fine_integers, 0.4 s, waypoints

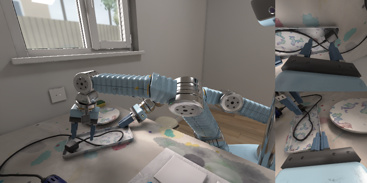R 81 612 22, -27 85 -45, 95 30 0, 6. L -48 742 55, 4 29 -96, -19 94 28, 56. Camera -481 493 348, 96 5 -28, 3 -100 -7
8098,61242,2171,-12615,-17214,-7786,594,-4797,74237,5501,-2903,30320,4400,5576

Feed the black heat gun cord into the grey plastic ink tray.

8105,61286,1823,-12647,-17270,-7756,677,-4398,74748,5625,-13043,27387,2661,5576
